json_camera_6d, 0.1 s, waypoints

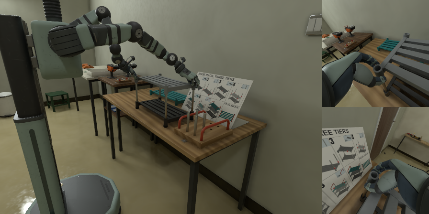R 198 -130 1052, 36 71 61, 67 26 -70, 32, tips 14 16 104, 19 59 105, 4 60 105, -9 35 49. L -175 -204 1243, 54 77 34, 12 33 -94, 34, tips 13 -15 104, 20 -62 106, 6 -61 105, -8 -36 49. Base. Camera 1147, 1 -94 -33
{"right": {"position": [0.198, -0.130, 1.052], "rotation": [0.653, -0.658, 0.376, 0.666, 0.261, -0.699], "gripper": 0.032, "thumb": [0.014, 0.016, 0.104], "index": [0.019, 0.059, 0.105], "middle": [0.004, 0.060, 0.105], "ring": [-0.009, 0.035, 0.049]}, "left": {"position": [-0.175, -0.204, 1.243], "rotation": [0.832, -0.547, -0.091, 0.116, 0.331, -0.936], "gripper": 0.034, "thumb": [0.013, -0.015, 0.104], "index": [0.020, -0.062, 0.106], "middle": [0.006, -0.061, 0.105], "ring": [-0.008, -0.036, 0.049]}, "base": [0.000, 0.000, 0.000]}

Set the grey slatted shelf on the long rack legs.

{"right": {"position": [0.188, -0.168, 1.039], "rotation": [0.656, -0.650, 0.383, 0.665, 0.260, -0.700], "gripper": 0.048, "thumb": [0.012, 0.006, 0.104], "index": [0.019, 0.066, 0.105], "middle": [0.005, 0.065, 0.106], "ring": [-0.008, 0.034, 0.055]}, "left": {"position": [-0.185, -0.233, 1.233], "rotation": [0.837, -0.540, -0.093, 0.109, 0.331, -0.937], "gripper": 0.041, "thumb": [0.012, -0.012, 0.104], "index": [0.020, -0.066, 0.105], "middle": [0.006, -0.065, 0.106], "ring": [-0.008, -0.035, 0.054]}, "base": [0.001, 0.000, 0.000]}
